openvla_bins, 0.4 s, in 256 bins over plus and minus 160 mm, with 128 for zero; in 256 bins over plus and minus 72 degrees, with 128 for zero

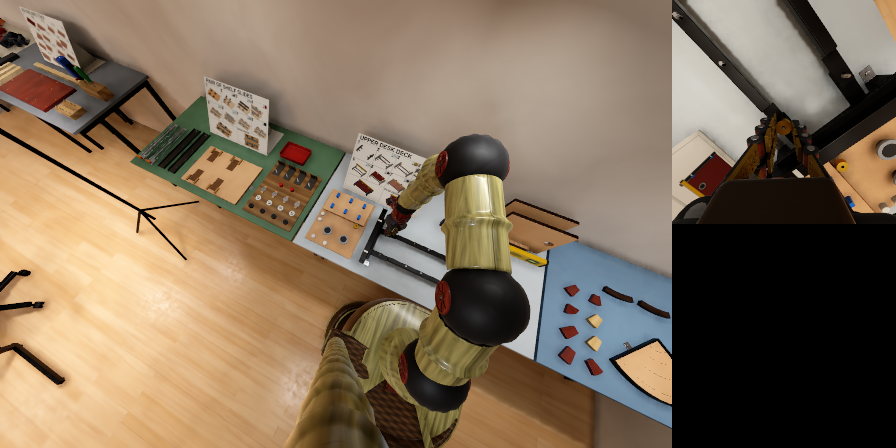R 256 37 1065, 0 40 92, -91 39 -17, 23. Base. Camera 1057, 0 -40 -92

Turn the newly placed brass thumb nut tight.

128 128 128 128 128 129 73 128 128 128
